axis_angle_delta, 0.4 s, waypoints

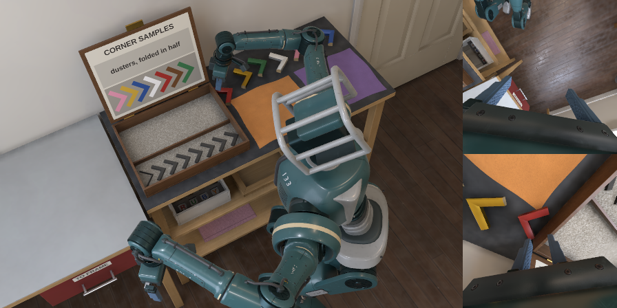R 433 -436 88, 18 1 -98, 0 100 1, 32. L 386 388 305, 0 0 -100, 0 100 0, 110. Base. Camera 39 806 1521, 17 -54 -83, -98 -19 -8

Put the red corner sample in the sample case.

right position: -0.4 -3.3 -1.8; rotation: 0.03 0.02 1.00 3.4
left position: 0.0 0.0 0.0
base: 0.0 0.0 0.0
